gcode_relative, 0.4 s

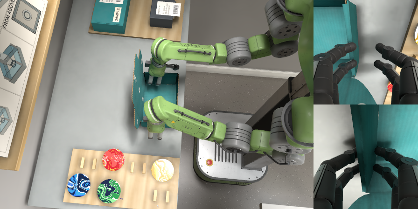R 515 -123 40, 16 1 -99, -3 100 0, 22, tips 18 -14 147, 18 24 147, -18 22 147, -18 -15 147. L 481 127 86, 3 -3 -100, -2 100 -3, 33, tips 18 25 147, 18 -25 146, -18 -25 146, -18 25 147. Base. Camera 443 458 1287, 3 -34 -94, -100 -9 0

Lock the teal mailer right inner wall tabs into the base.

T1 G91 G1 X0.6 Y-0.6 Z-4.1 A0.0 B0.0 C0.0 S1.5
T1 M100 (thumb) 0.0 9.9 -5.4
T1 M100 (index) 0.0 -15.1 -5.2
T1 M100 (middle) 0.0 -15.9 -6.3
T1 M100 (ring) 0.0 13.3 -6.5
T2 G91 G1 X0.0 Y0.0 Z0.0 A0.0 B0.0 C0.0 S48.2
T2 M100 (middle) 0.0 -1.0 0.4
